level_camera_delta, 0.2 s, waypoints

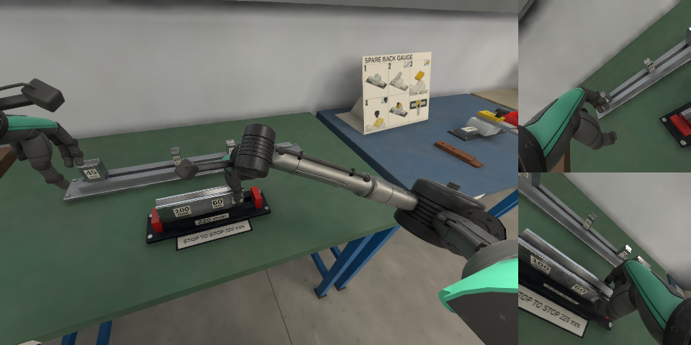R -43 371 335, 1 100 1, -33 -1 94, 17, tips 15 24 124, 15 68 126, 7 45 63, -10 43 56, -22 42 51. L -347 271 282, 0 100 0, 32 0 -95, 46, tips 15 -16 125, 24 -77 126, 6 -77 126, -10 -40 66, -21 -39 60. Base. Camera 444, 3 67 74, 100 -5 0

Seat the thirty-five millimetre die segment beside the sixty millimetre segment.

R501486501500500500509t500492500i500508499m500499504r500499502l500499501 L500500500500500500499t500500500i500500500m500500500r500500500l500500500 B500500500
